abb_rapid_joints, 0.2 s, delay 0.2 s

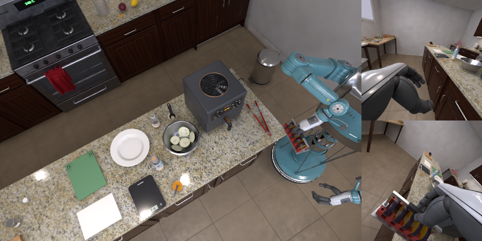R joints 119 37 -98 127 78 -100 113, 408 -156 307, 0 0 -100, 89 -45 0, 9, tips 14 35 124, 20 58 125, 4 59 125. L joints 32 26 -20 107 50 -64 50, 529 100 191, 3 -75 -66, -100 -4 -1, 46, tips 15 -16 124, 21 -77 125, 4 -78 125. Torso joints 419. Base. Camera 1106 -167 1418, -22 -37 -90, -76 64 -8
T_ROB_R: MoveAbsJ [119.4,36.9,-97.6,127.5,78.1,-99.8,113.2], vmax, fine, tool0;
T_ROB_R: g_MoveTo 8.7;
T_ROB_R: Set_thumb [13.5,34.8,124.0];
T_ROB_R: Set_index [20.2,58.0,125.3];
T_ROB_R: Set_middle [4.4,58.9,125.5];
T_ROB_L: MoveAbsJ [31.6,25.7,-20.4,106.6,50.2,-64.4,49.9], vmax, fine, tool0;
T_ROB_L: g_MoveTo 46.0;
T_ROB_L: Set_thumb [14.6,-16.2,124.0];
T_ROB_L: Set_index [21.0,-76.8,125.2];
T_ROB_L: Set_middle [4.2,-77.6,125.1];
Set_torso [418.9];
Set_base [0.0,0.0,0.0];

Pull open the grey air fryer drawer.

T_ROB_R: MoveAbsJ [119.5,36.8,-97.4,127.3,78.5,-100.0,113.0], vmax, fine, tool0;
T_ROB_R: g_MoveTo 0.0;
T_ROB_R: Set_thumb [14.3,54.7,116.1];
T_ROB_R: Set_index [20.1,45.9,120.9];
T_ROB_R: Set_middle [4.2,51.2,122.3];
T_ROB_L: MoveAbsJ [31.6,25.8,-20.4,106.6,50.2,-64.3,49.9], vmax, fine, tool0;
T_ROB_L: Set_thumb [14.6,-16.0,124.0];
T_ROB_L: Set_index [21.0,-77.5,125.0];
T_ROB_L: Set_middle [4.2,-76.9,125.4];
Set_base [64.4,62.8,-12.8];
